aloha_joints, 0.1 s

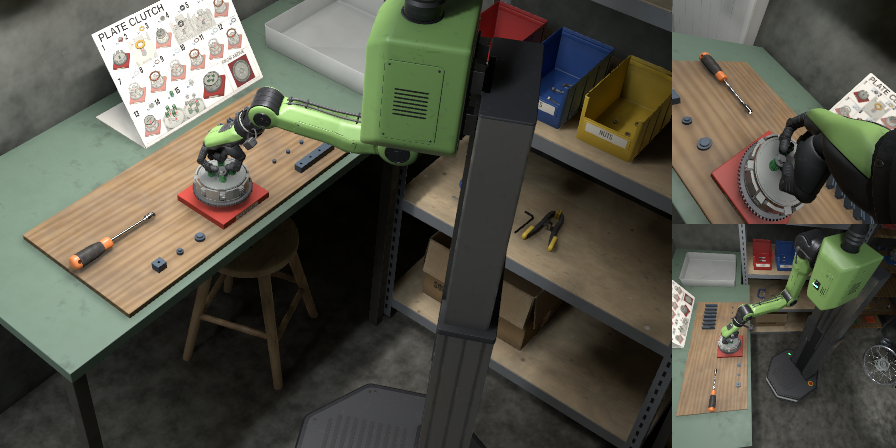R joints -3 6 104 -64 11, 473 -203 965, 0 0 -100, 99 -14 0, 2, tips 11 34 106, 25 58 108, 6 43 70, -10 41 62. Torso joints 931. Base. Camera -66 1304 2317, 13 -71 -69, -98 -21 4
[-0.048, 0.112, 1.811, -1.126, 0.187, 0.02, 0.011, 0.034, 0.106, 0.025, 0.058, 0.108, 0.006, 0.043, 0.070, -0.010, 0.041, 0.062, 0.931, 0.000, 0.000, 0.000]

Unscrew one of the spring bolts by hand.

[-0.048, 0.112, 1.811, -1.125, 0.187, 0.05, 0.019, 0.032, 0.106, 0.019, 0.061, 0.108, 0.006, 0.044, 0.070, -0.010, 0.041, 0.061, 0.931, 0.000, 0.000, 0.000]
